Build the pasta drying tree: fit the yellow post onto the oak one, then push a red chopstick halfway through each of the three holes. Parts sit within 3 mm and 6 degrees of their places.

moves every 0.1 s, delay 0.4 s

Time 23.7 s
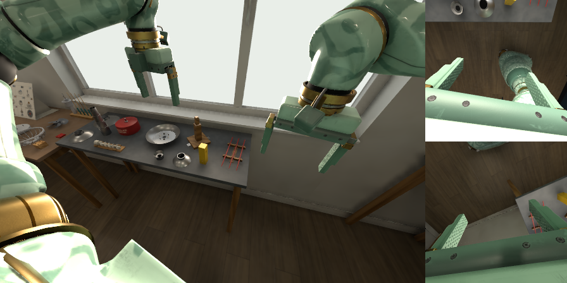C540 R545561306500600501411500546110e598507256 L461546350500600500589500454110e403512313

hold
L500500499 B501501501
B503504503
B506509506
B509513508
B512517511
R499499500 B515521514
B517524516
B519527518
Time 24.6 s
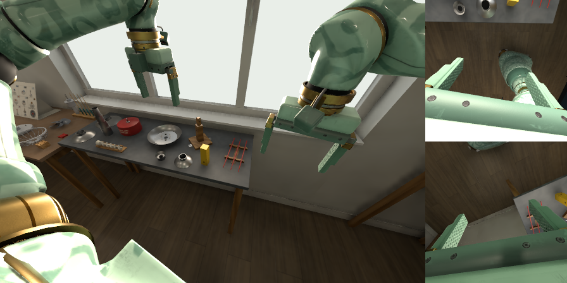C540 R545561306500600501411499546110e598508255 L461546350500600500589500454110e403512313

B521530521
B523533522
B524535523
R500500500 B525537524
B526538526
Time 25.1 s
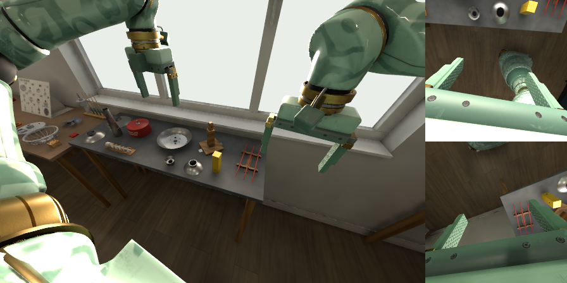C540 R545561306500600501411500546110e599507253 L461546350500600500589500454110e405512313

L499499500 B527538526
B527538526
B526538525
B526537525
B525536524
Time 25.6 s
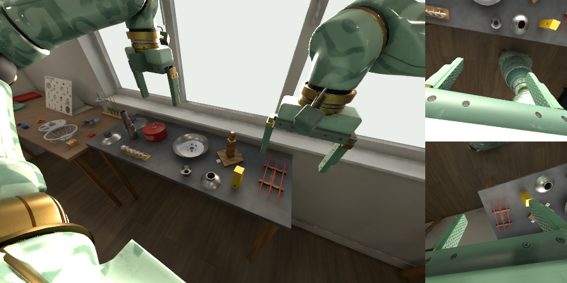C540 R545561306500600501411500546110e599507252 L461546350500600500589500454110e405512312

B524534523
B522532521
B520529519
B518526517
B516522515
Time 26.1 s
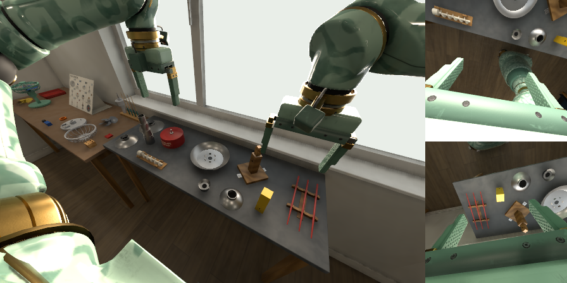C540 R545561306500600501411500546110e599507252 L461546350500600500589500454110e405512312

B513518513
B511515510
B508511507
B505507504
hold
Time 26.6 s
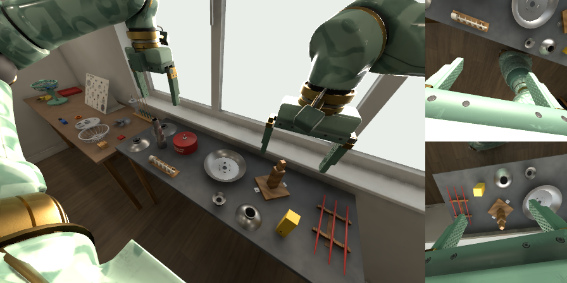C540 R545561306500600501411500546110e599507254 L461546350500600500589500454110e404512312

hold
R502500499500501500460 L502500498500501500460
R508504502500507500460 L510505497501504499500
R517510506499515501460 L520511496502509499500
R528516509498524501460 L533518493503515498500
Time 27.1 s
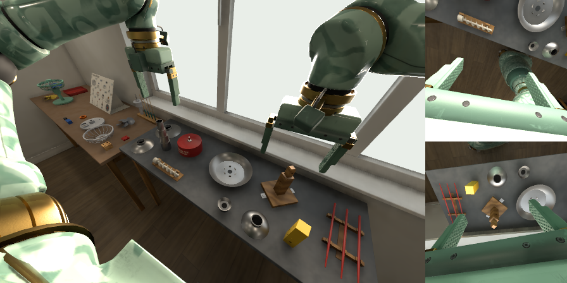C540 R545561306500600501411500546110e598507255 L461546350500600500589500454110e403512313

R535520510498530501500 L544523490504519497500
R538523511499534501500 L549526487504521497500
R538525511499536501500 L550528485503523496500
R538525511500537501500 L550529483503524495500
R538525510500537501500 L550529482503524495500
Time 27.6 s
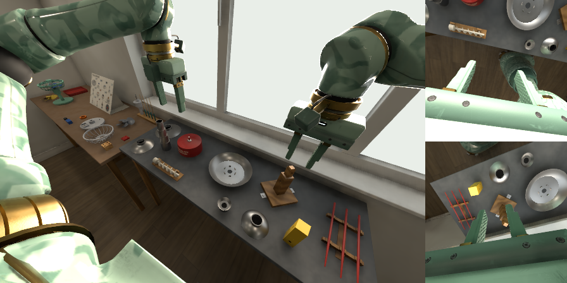C540 R555566309499600499427500569030e601511255 L472552348502600503580500440070e406514316

R537526509500538501500 L551528480503524495500
R536527508500538501500 L551528479502523494500
R535528507501538501500 L549528478501523494500
R534528507501538501500 L548529477501524494500
R533528506500538500500 L548529476501524494500
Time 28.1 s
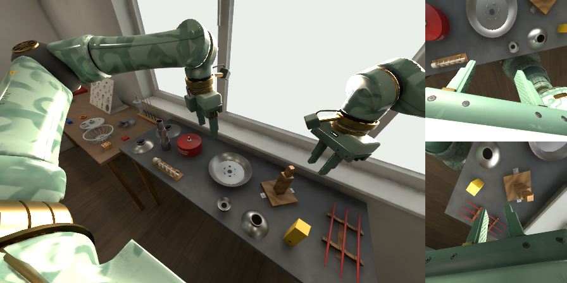C540 R576580315495600499488500599030e610521251 L500568340511599506547500412070e421519326

R533529505500538500500 L548528474500524495500
R532529504501538500500 L546528473500524495500
R531530503500538500500 L545529471500523494500
R530530502500539499500 L544529470499523495500
R529531501500539499500 L543529469499523495500
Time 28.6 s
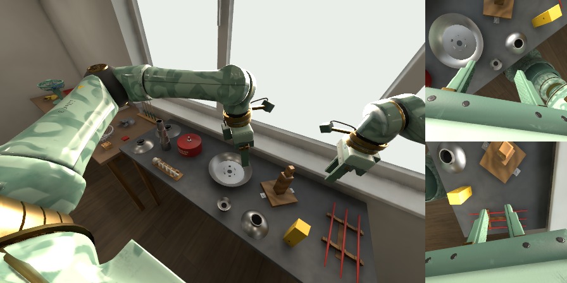C540 R595596318494600503557501582030e616533247 L526584328522598501504500400070e440530333

R528532499500538499500 L542530467499523495500
R526534498500538500500 L540531466499522496500
R525535497499539500500 L535531466498520497500
R522536496499538500500 L530529468499517497500
R519538494499536499500 L522525475499512498500
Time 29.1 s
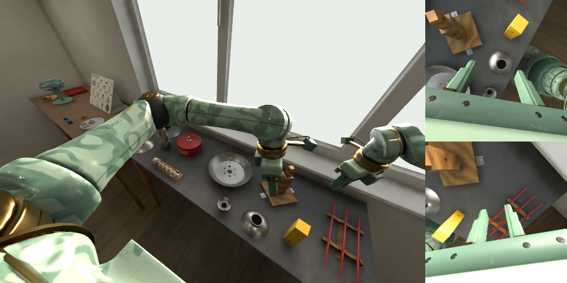C540 R612613320498600506597500523030e619544245 L551600312527595488461499408070e463545333

R516538493498533499500 L514520484500507498500
R510532494499524500500 L506511492500503499500
R505525496500514500500 L501503498
R503513498500507500500
R500504499 L500500500
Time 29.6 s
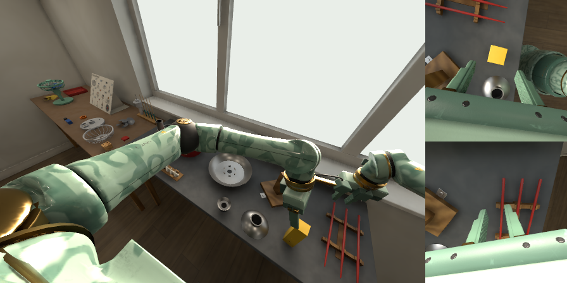C540 R624634317502600504589500454030e617557246 L567615297525594477435499424070e481560325

hold
hold
hold
hold
L499499500
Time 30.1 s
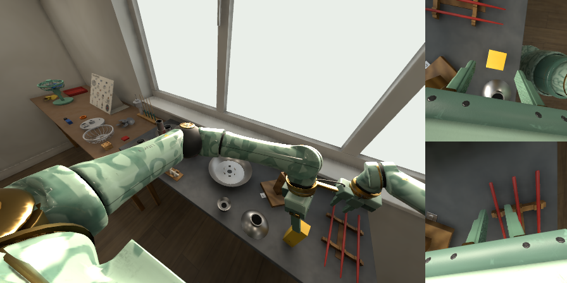C540 R627643316502600503578500437030e614563247 L568617296526594477434500425070e483562323

R499498501
L499499500
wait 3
L504513497
L508525494
L509530492
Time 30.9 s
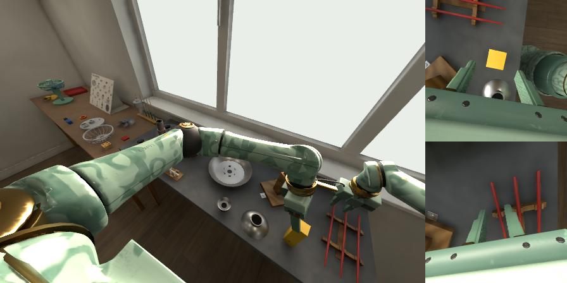C540 R626642316502600503578500438030e614563247 L568617296526594477434500425070e483562323

L509529492
L507524493
L505519495501500499460
L503510497501500499460
L501503499500500500460
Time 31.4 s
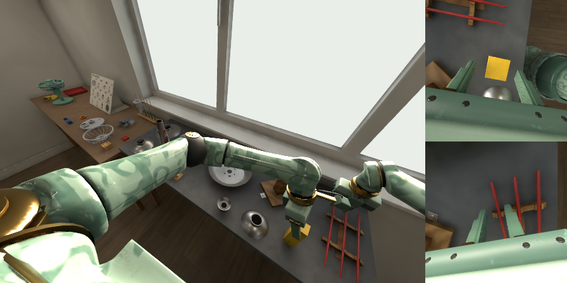C540 R626642316502600503578500438030e614563247 L571628293525594477433499425070e486567320

L500500500500500500490
L500498500500500500490
L501489501500499500490
L503476502500497500500
L507463505500494499500
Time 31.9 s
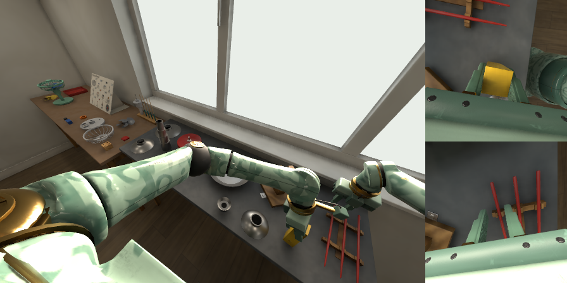C540 R626642316502600503578500438030e614563247 L573635292526594477433500425036e489572316

L512453510499490499500
L515449517498486499500
L517449522499483498500
L516450526499481498500
L514452531500479498500
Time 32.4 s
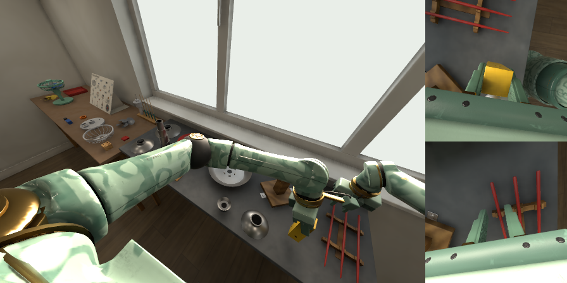C540 R626642316502600503578500438030e614563247 L575623294528594479439501421036e489567318

L510455536500478499500e502466503
L506459540500477500500
L500464545500477500500
L494470548501478501500
L488480547501480502500
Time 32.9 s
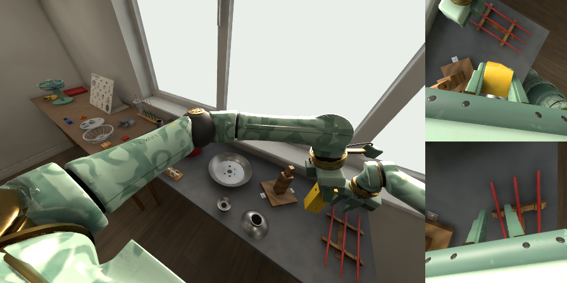C540 R626642316502600503578500438030e614563247 L584596308537592489470500405036e492550321

L485490542500483503500
L488503529500489502500
L492511516501494501500
L496509506
L498502501
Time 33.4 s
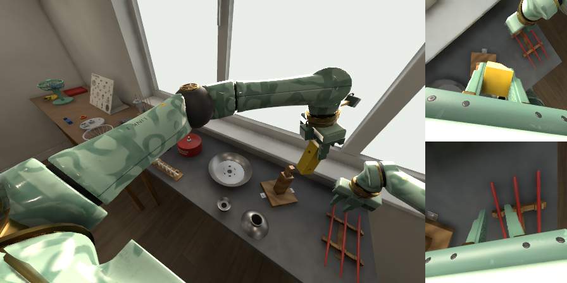C540 R626642316502600503578500438030e614563247 L581580333536593504511500401036e490537322

hold
hold
R499508498 L500505499500499500500
R499516496 L500510500
R499519497500499500500 L500511500
R499518498 L500511500
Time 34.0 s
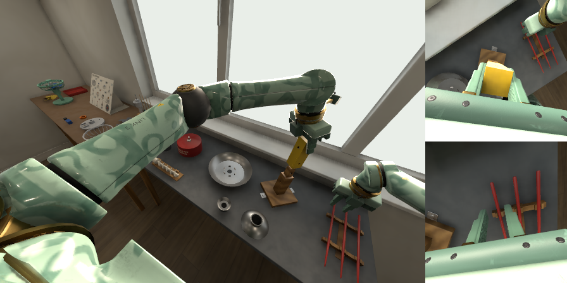C540 R626642316502600503578500438030e614563247 L578583340534594507519501402036e488537323

R499515499 L499514499
R499512499500500500470 L499517499
R500507499 L500518499
L500519499
L500516499
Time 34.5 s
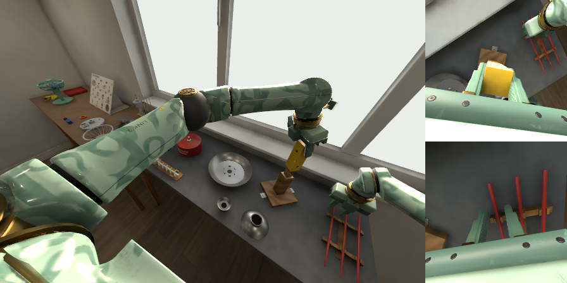C540 R626650315502600503579500438030e612567248 L578588340534594508519501402036e488540323

L499512500
L499506500
hold
hold
L500501499500500500535
